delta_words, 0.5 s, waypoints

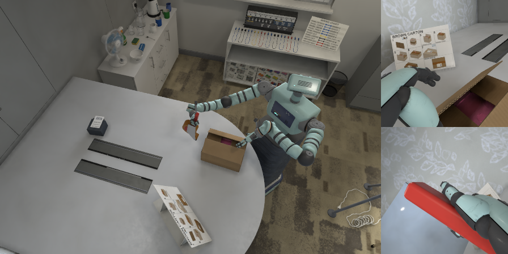R 48 1369 985, 72 -27 -64, -68 -12 -72, 0, tips 56 80 66, 18 40 70, 4 38 63. L 322 1452 902, -47 82 33, 63 5 78, 81, tips 13 22 97, 18 -100 97, 4 -101 99. Base. Camera 2758, -1 82 57, 100 2 0

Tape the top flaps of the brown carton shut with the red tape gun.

R left 1 near 1 tipaway 0t499500501i500499496m500500496 L left 1 up 1 close 1t500500500i500500501m500501500
